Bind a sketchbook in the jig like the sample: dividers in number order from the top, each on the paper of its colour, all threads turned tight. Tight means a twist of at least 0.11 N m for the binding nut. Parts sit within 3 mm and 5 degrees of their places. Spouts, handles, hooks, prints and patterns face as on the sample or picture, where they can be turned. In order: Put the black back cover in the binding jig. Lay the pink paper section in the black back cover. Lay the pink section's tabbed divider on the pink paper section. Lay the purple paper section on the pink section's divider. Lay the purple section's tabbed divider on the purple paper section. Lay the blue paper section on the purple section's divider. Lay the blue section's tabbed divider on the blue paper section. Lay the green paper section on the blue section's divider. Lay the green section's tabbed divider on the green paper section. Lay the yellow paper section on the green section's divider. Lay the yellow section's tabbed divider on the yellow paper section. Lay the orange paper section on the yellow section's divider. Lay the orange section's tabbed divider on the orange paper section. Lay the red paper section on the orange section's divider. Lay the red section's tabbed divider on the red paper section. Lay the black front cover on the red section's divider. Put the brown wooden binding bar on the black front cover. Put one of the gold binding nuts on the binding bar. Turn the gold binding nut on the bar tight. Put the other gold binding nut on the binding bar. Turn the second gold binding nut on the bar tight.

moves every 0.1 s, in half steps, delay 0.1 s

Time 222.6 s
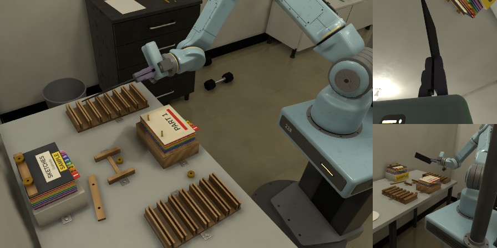C542 R476634439428503430544580459002e560569494

R548518516516442532500e494536522
R550524518516442534500
R550530518518444536500
R550540518518448538500
R544548518516452536500
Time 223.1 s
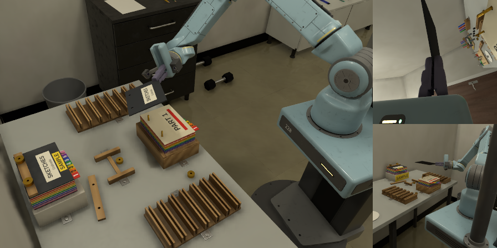C542 R490641443473503404529596495002e557579498

R530558514512464528500
R518562508508478518500
R510550502504490510500
R502532502
R498514500
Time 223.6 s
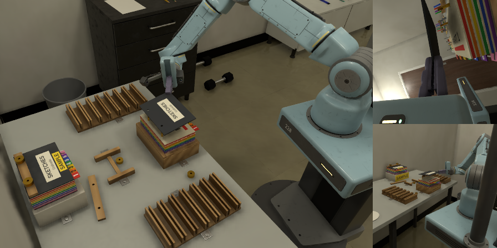C542 R496655446495509401511599509002e552589498

R498506498
hold
R500500500
hold
hold
R500502500500498500500
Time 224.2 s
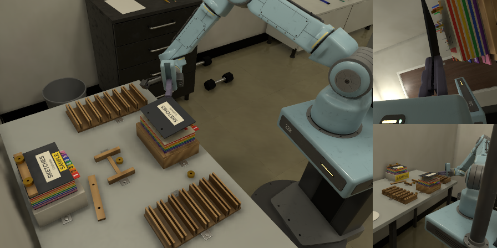C542 R496656446495509401511599509002e552590498

R500504500
R500510500
R500514500
R500520500
R500522500
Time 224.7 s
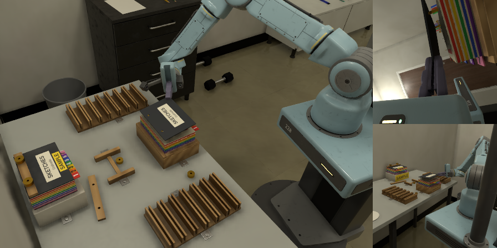C542 R496659446496509401511599509002e551592498

R500518500
R500510500
R500504500
hold
hold
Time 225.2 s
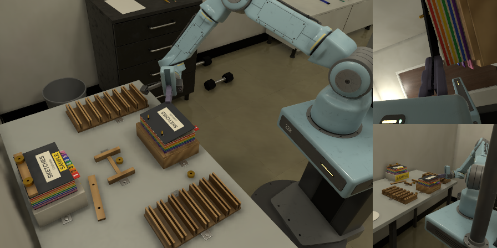C542 R496662446496510401511599509002e550595498

R500500500
R500500500500500500522
hold
hold
hold
hold
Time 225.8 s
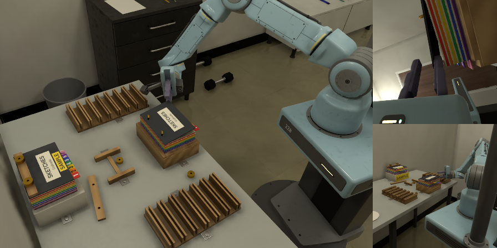C542 R496662446496510401511599509028e550595498

R506500504
R514500510
R524498518
R530494522
R526482520500502500500
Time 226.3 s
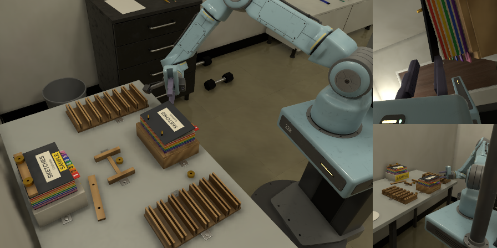C542 R500662449496510401511599509028e553592501

R514472512504508498500
R494468488510520492500
R474470462516534486500
R460478440522546482500
R456484428526552478500
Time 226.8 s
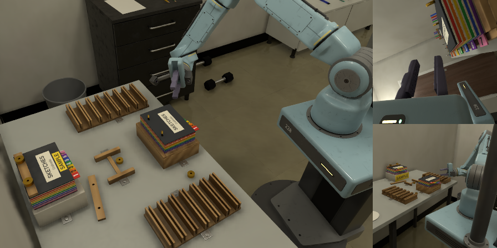C542 R499655445477519405520597515028e556575494

R456486424528554474500e502414422
R454486420528554470500
R454492416528552468500
R454498412526548466500
R454506408526544462500
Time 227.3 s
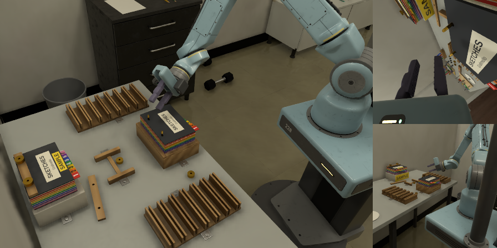C542 R486651424446551433554582520028e555555468

R456512408526538462500
R466512422520526470500
R476512442514514478500
R478514454512508482500
R476512456512508484500
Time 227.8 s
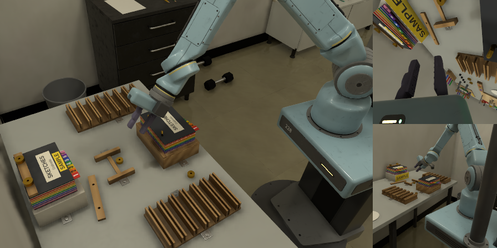C542 R477654404450576459579560516028e549556453

R472514452514508482500e462552508
R470526438518506476500e454554462
R470536424520502472500e452554422
R470540424522498472500e456556402
R472538424524494472500e458568398
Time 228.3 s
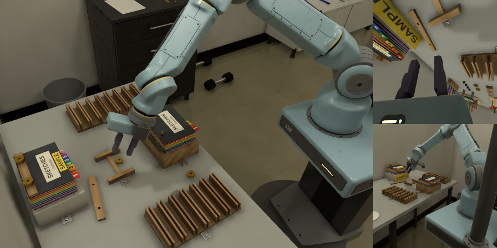C542 R470661387467591474590538519028e537572442

R474538430524490476500e464576402
R476536444520490482500
R478534448518492484500
R478534452518492486500
R482536458516490488500
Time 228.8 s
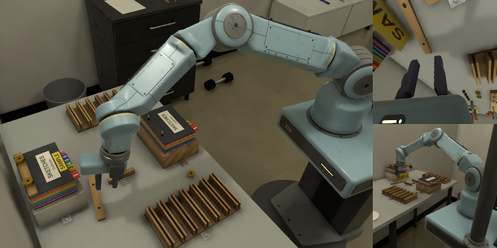C542 R463671369489599491594514532028e530594417

R484534468514492490500
R490526478510496494500
R496512490
hold
R498500502
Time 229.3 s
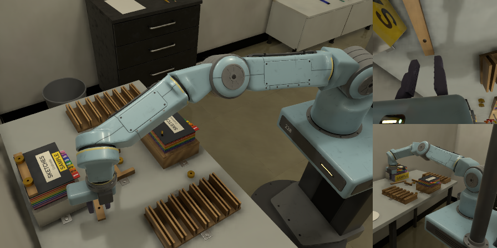C542 R461677363495600499593505538028e530607405

hold
hold
R500506500
R500514500
R500524500
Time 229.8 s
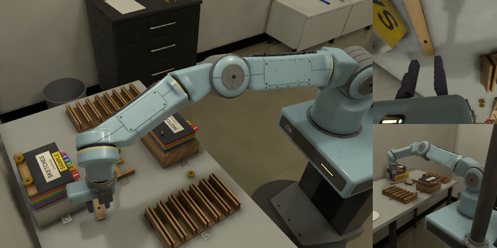C542 R460678363495600499593505537028e530608405

R498532500
R496532500
R496526498
R498518498
R498510498
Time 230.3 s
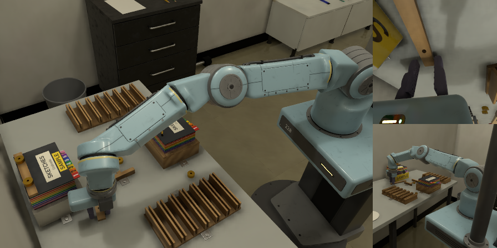C542 R460686362495600499593505537028e530614404

R498504500
hold
hold
R498502500500500500472
hold
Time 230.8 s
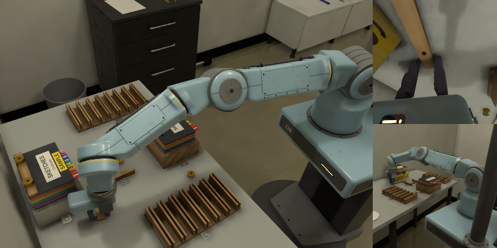C542 R460686362495600499593505538025e530615403

hold
hold
hold
hold
R500496502
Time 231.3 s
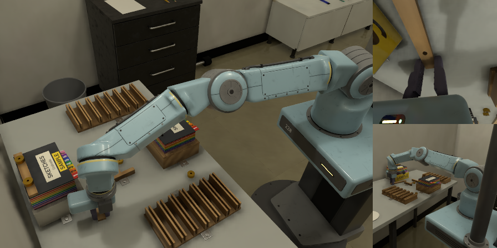C542 R459686362495600499593505538019e530615403

R502486502
R506464508
R514442518500498500500
R526430534500496500500
R538434550500494500500
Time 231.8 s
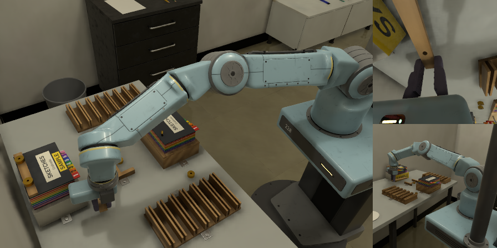C542 R463675367495600499592505539019e530599410

R548440562500492498500
R558448572500490498500e520400586
R566452582500490498500e528404590
R568452588500490498500e536410586
R570454590502490498500e544416582
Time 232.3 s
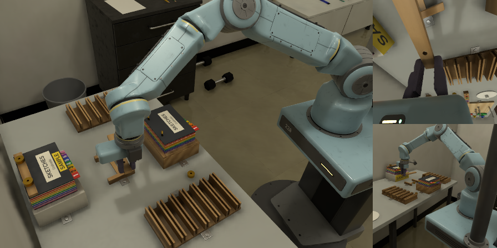C542 R478661387496600499588504547019e537572433

R572458590502490496500
R568466586502490496500
R554484572500490498500
R540504552500492498500
R520514528
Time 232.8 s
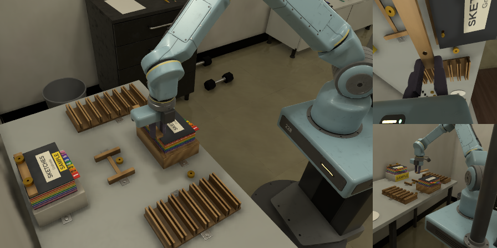C542 R495655408497600499584502554019e548556450

R508514510
R502510502
R500504500
hold
hold
R504502502
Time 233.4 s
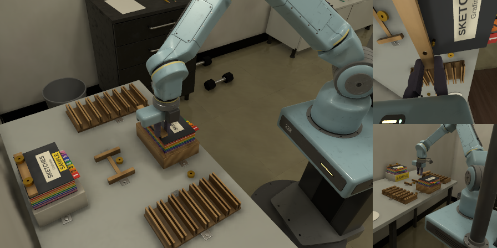C542 R496657410498600500584502555019e548557450

R508504506500500502500
R510506508
R510506506500500502500
R506506504
R502508502
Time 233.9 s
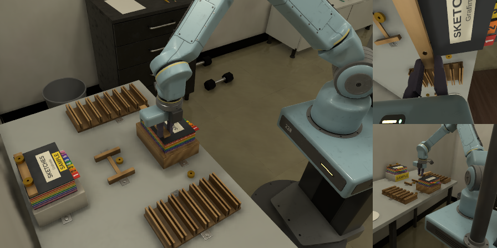C542 R498658411497600500584503555019e549556451

R500510500
R500512500
R500512500
R500514500
R500514500
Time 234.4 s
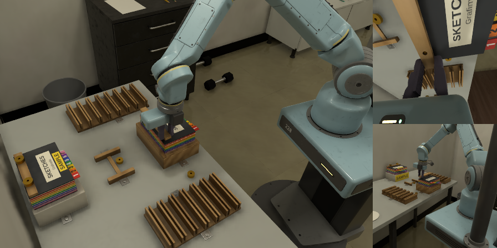C542 R498661411496600500584503555019e548557451

R500514500
R500510500
R500506500
hold
hold
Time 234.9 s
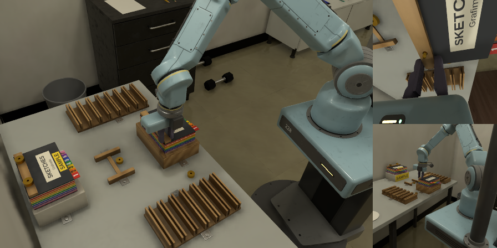C542 R498664411496600500584503555019e547559450

R500500500500500500515
hold
hold
hold
hold
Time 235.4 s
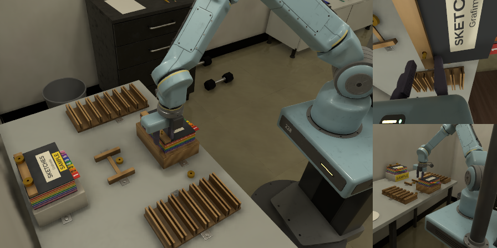C542 R498664411496600500584503555034e547559451

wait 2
R502496502
R504486502
R506470504
R508460502500492500500
R510456498500480500500
R512466490500464500500
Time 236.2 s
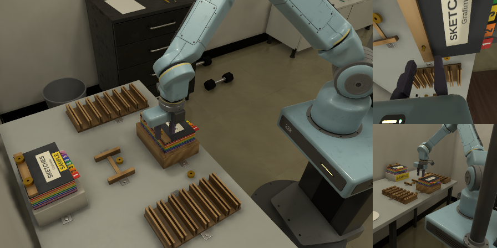C542 R499658412496600500582503557034e550555452

R518486484502446500500
R520506480502432498500
R522518480502428498500
R522524482502428500500e484520510
R522528480502426500500
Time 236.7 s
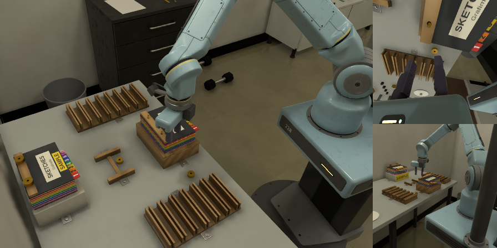C542 R505656407498600500536501593034e550555454

R522536480502426498500
R522546478502428498500
R520554480502428500500
R520558482502432500500
R518554484502444498500
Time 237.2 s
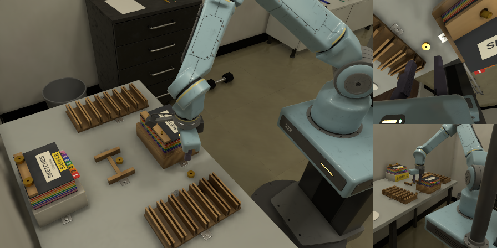C542 R510669402499600501468499595034e543564452

R512546490500462498500
R506532496500480500500
R502516498500492500500
R500504498
hold
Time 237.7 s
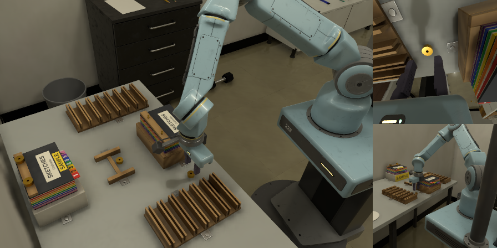C542 R513678399500600502444498583034e539569450

hold
R500506500
R500514500
R500524500e490518502
R500530500e488524500
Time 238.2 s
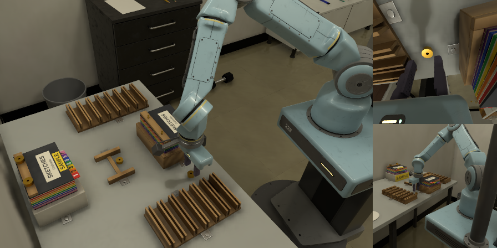C542 R513681399500600502445498583034e538571450

R502530500
R502526496
R502518496
R502508498
R502502500
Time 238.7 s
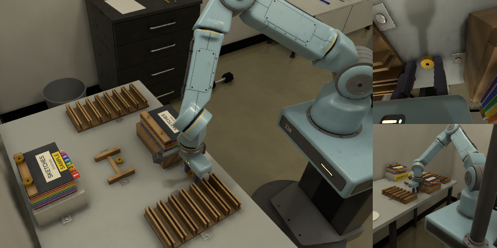C542 R513687399500600502445498583034e536575448

hold
hold
hold
R500500500500500500466
hold
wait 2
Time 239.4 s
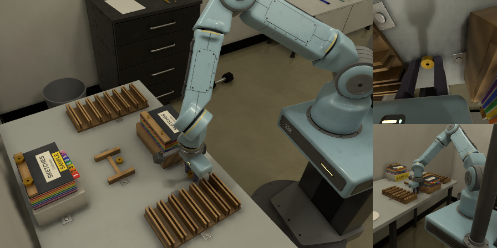C542 R513687399500600502445498583021e536575448

hold
hold
R498494500
R498484500500502500500
R496464504500504500500
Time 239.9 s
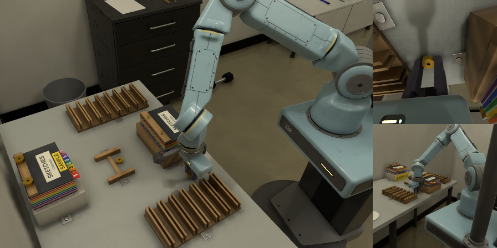C542 R513686399500600502445498583020e536574449

R490442510500508500500
R484422516500514500500
R478410522500518500500
R472410526500522500500e536454530
R464416530500526500500e532464528
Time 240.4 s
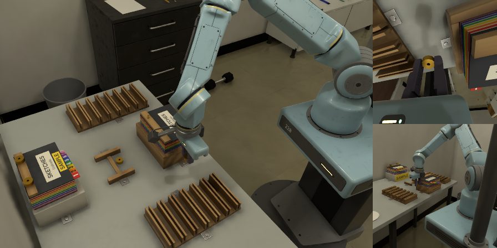C542 R509666403499600501455499589020e545562455

R458432538500532500500
R452456544500536500500
R452478544500536500500
R458498538500532500500
R470510526502524500500
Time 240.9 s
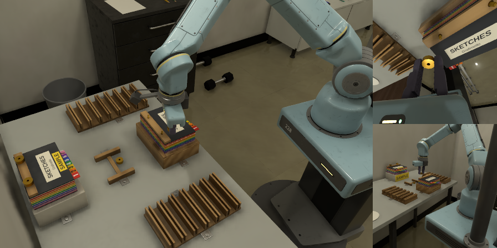C542 R497653414500600501486499599020e549559460

R484514514502512500500
R494510506500504500500
R498506502
hold
hold
